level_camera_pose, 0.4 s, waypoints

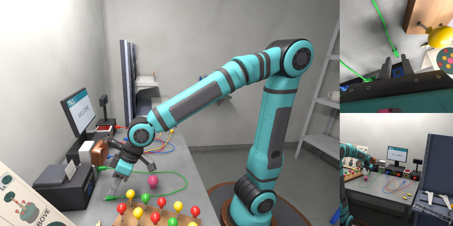R -181 446 465, -43 89 -18, 9 -16 -98, 27. Camera 1249, 1 34 94, 100 -3 0
R455611366457589482509484402027

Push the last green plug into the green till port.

R453617365458589482510484402027
